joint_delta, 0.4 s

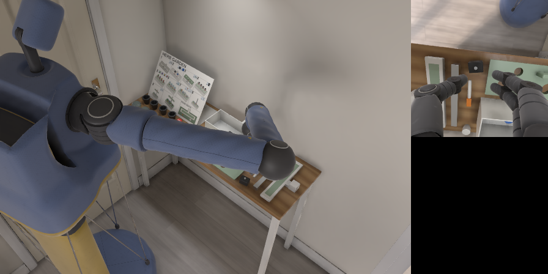R joints 100 83 -124 115 -67 -9 42, 519 -596 100, 1 0 -100, 20 98 1, 50, tips 0 -37 177, 15 36 179, -15 35 178. Torso joints 825. Base. Camera -536 -934 1441, 61 32 -72, 47 -88 0

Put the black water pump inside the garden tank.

R485512495500516491449501t500500500i500500500m500500500 B500500500
